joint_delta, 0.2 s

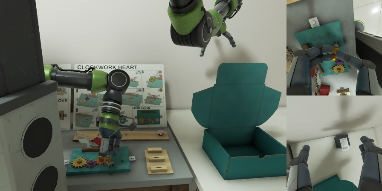R joints 22 37 78 32 -105 51, 729 -423 348, 56 -20 -81, 21 -91 37, 126, tips 0 -75 146, 12 74 147, -12 74 147. L joints -62 -1 85 36 -101 67, 182 -107 48, 0 1 -100, -100 -4 0, 5, tips 0 12 129, 12 -11 131, -12 -10 131. Torso joints 779. Base. Camera -356 -356 463, 91 24 -33, 27 -96 3

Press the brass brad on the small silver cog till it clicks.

L502505478497512489495t500495500i500506499m500505500 B500500500
